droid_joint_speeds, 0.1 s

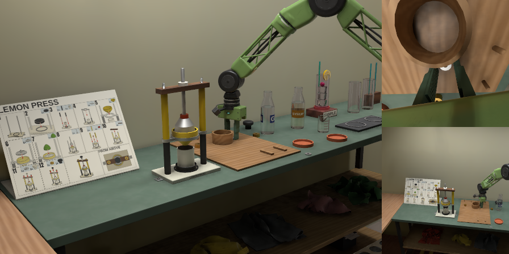R joints 6 45 91 0 44 -71, 930 -93 7, 0 0 -100, 91 -42 0, 31. Torso joints 560. Base. Camera 583 1677 536, 27 -93 -25, -96 -27 -3

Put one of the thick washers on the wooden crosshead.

[0.00, 0.00, 0.00, 0.00, 0.00, 0.00, 0.82, 0.000, 0.000, 0.000, 0.00]
